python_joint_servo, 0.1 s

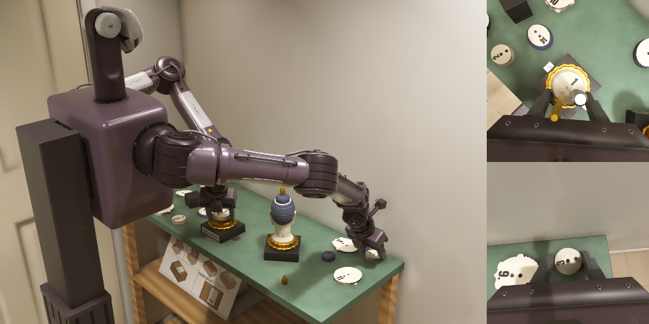R joints 78 38 -117 61 -28 -6 -63, 678 -321 15, 50 0 -87, 0 -100 0, 52. L joints 99 7 -130 105 -65 -15 48, 431 93 67, 27 24 -93, 66 -76 0, 60. Torso joints 783. Base. Camera -513 -1117 948, 60 69 -41, 75 -66 -3
right.servo_j([1.368, 0.672, -2.048, 1.066, -0.497, -0.111, -1.093])
right.gripper.move(0.052)
left.servo_j([1.732, 0.118, -2.272, 1.830, -1.140, -0.260, 0.832])
left.gripper.move(0.060)
torso.move(0.783)
base.move(0.000, 0.000, 0.000)

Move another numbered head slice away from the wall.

right.servo_j([1.367, 0.670, -2.047, 1.061, -0.497, -0.107, -1.094])
right.gripper.move(0.049)
left.servo_j([1.730, 0.118, -2.273, 1.827, -1.139, -0.261, 0.829])
left.gripper.move(0.058)
